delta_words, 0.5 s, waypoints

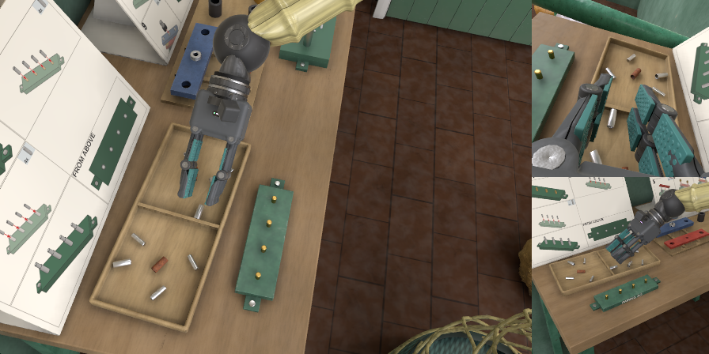R -40 685 373, -23 55 -81, -96 0 27, 30. Camera 755, 8 86 50, 100 -9 0

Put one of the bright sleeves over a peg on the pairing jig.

R left 1 down 2 away 1 cw 1
